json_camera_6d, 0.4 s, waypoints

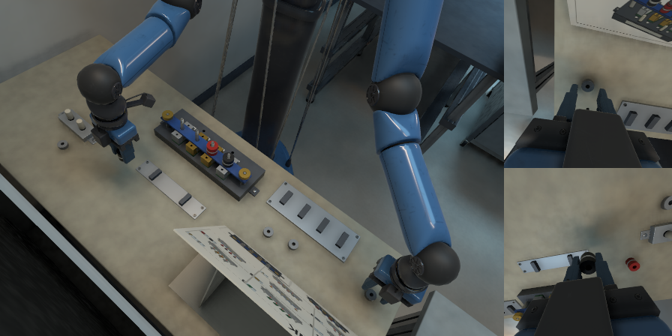R -314 -38 800, -13 53 84, -77 -58 25, 29. L 288 283 758, -13 53 84, -78 -58 25, 39. Base. Camera 1588, 13 -53 -84
{"right": {"position": [-0.314, -0.038, 0.800], "rotation": [-0.619, 0.614, -0.490, -0.774, -0.583, 0.247], "gripper": 0.029}, "left": {"position": [0.288, 0.283, 0.758], "rotation": [-0.618, 0.618, -0.486, -0.775, -0.582, 0.246], "gripper": 0.039}, "base": [0.000, 0.000, 0.000]}

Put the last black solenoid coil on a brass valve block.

{"right": {"position": [-0.174, -0.121, 0.782], "rotation": [-0.620, 0.616, -0.485, -0.774, -0.582, 0.250], "gripper": 0.019}, "left": {"position": [0.288, 0.283, 0.758], "rotation": [-0.618, 0.617, -0.487, -0.775, -0.582, 0.245], "gripper": 0.039}, "base": [0.000, 0.000, 0.000]}
